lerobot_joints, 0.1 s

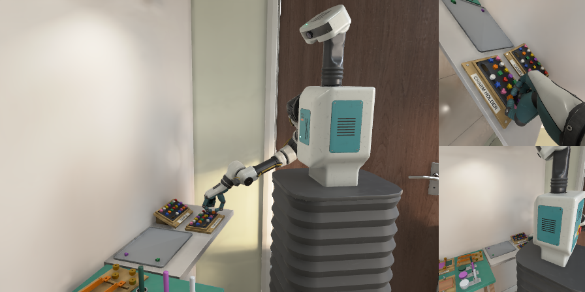R joints -34 50 110 24 -33 28, 324 -420 855, 4 0 -100, 100 1 4, 2, tips 18 33 107, 18 57 108, 6 43 70, -10 41 62, -21 40 56. Torso joints 453. Base. Camera 451 1013 1445, -11 -98 -19, -99 11 0
{"j1.pos": -33.8, "j2.pos": 50.3, "j3.pos": 109.9, "j4.pos": 24.3, "j5.pos": -32.9, "j6.pos": 28.2, "grip.pos": 2, "thumb_x.pos": 17.7, "thumb_y.pos": 33.1, "thumb_z.pos": 106.6, "index_x.pos": 18.3, "index_y.pos": 57.5, "index_z.pos": 108.2, "middle_x.pos": 6.3, "middle_y.pos": 43.2, "middle_z.pos": 69.6, "ring_x.pos": -9.6, "ring_y.pos": 40.6, "ring_z.pos": 61.9, "little_x.pos": -21.0, "little_y.pos": 40.2, "little_z.pos": 55.8, "t1.pos": 453.0, "forward.pos": 0.0, "left.pos": 0.0, "turn_left.pos": 0.0}

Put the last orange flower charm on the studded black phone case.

{"j1.pos": -33.6, "j2.pos": 49.4, "j3.pos": 110.0, "j4.pos": 22.0, "j5.pos": -33.8, "j6.pos": 30.8, "grip.pos": 1, "thumb_x.pos": 17.6, "thumb_y.pos": 34.8, "thumb_z.pos": 105.6, "index_x.pos": 18.8, "index_y.pos": 55.6, "index_z.pos": 106.8, "middle_x.pos": 6.2, "middle_y.pos": 43.2, "middle_z.pos": 69.6, "ring_x.pos": -9.7, "ring_y.pos": 40.1, "ring_z.pos": 62.5, "little_x.pos": -20.6, "little_y.pos": 40.3, "little_z.pos": 55.7, "t1.pos": 453.0, "forward.pos": 0.0, "left.pos": 0.0, "turn_left.pos": 0.0}
